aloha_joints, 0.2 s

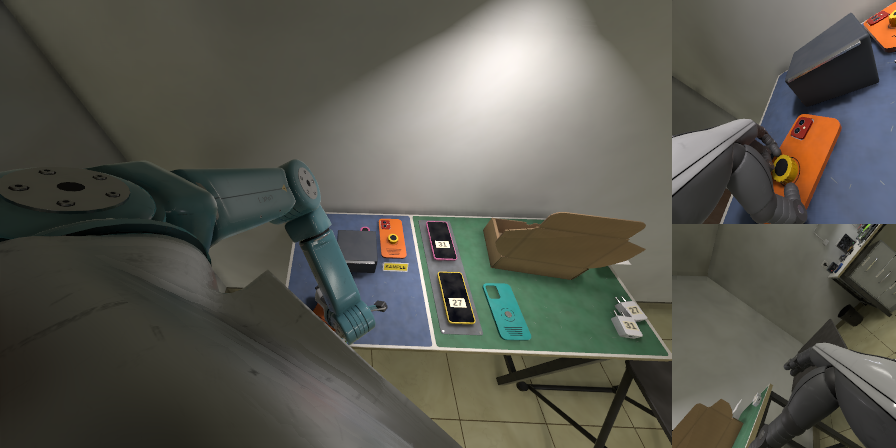R joints -12 32 -11 15 20 88 127, 202 -508 104, 81 57 11, 58 -81 -11, 96, tips 15 -12 123, 21 106 124, 4 106 125. L joints 58 21 -132 95 -137 86 4, 260 234 11, 0 0 -100, -20 -98 0, 28, tips 16 -18 106, 16 -76 107, 6 -44 70. Torso joints 480. Base. Head 42 52. Camera 80 50 730, 46 41 -79, 67 -74 0
[1.021, 0.363, -2.305, 1.659, -2.383, 1.499, 0.063, 0.29, 0.016, -0.018, 0.106, 0.016, -0.076, 0.107, 0.006, -0.044, 0.070, -0.205, 0.552, -0.193, 0.259, 0.351, 1.531, 2.210, 1.00, 0.015, -0.012, 0.123, 0.021, 0.106, 0.124, 0.004, 0.106, 0.125, 0.480, 0.000, 0.000, 0.000, 0.732, 0.909]

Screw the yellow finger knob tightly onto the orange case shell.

[1.009, 0.377, -2.278, 1.661, -2.385, 1.514, 0.058, 0.29, 0.016, -0.017, 0.106, 0.016, -0.077, 0.107, 0.006, -0.044, 0.073, -0.193, 0.550, -0.196, 0.237, 0.348, 1.541, 2.214, 1.00, 0.015, -0.012, 0.123, 0.021, 0.106, 0.124, 0.004, 0.106, 0.125, 0.480, 0.000, 0.000, 0.000, 0.731, 0.909]
